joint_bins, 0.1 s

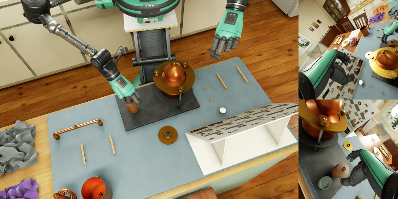R joints 114 55 -122 112 84 -36 17, 487 -132 112, 0 0 -100, 74 68 0, 68, tips 15 5 124, 24 89 126, 6 88 125, -10 40 66, -21 39 60. L joints 133 69 -105 115 97 -61 20, 480 202 342, 13 -6 -99, -87 47 -14, 37, tips 16 -20 124, 24 -73 126, 6 -73 125, -9 -40 66, -21 -39 59. Torso joints 313. Base. Camera 999 -45 929, -52 -1 -85, 9 99 -7

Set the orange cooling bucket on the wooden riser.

134 126 122 128 131 131 128 181 128 128 128 128 128 128 128 128 128 128 128 128 128 128 128 128 128 128 128 128 128 128 99 128 128 128 128 128 128 128 128 128 128 128 128 128 128 128 128 128 128 128
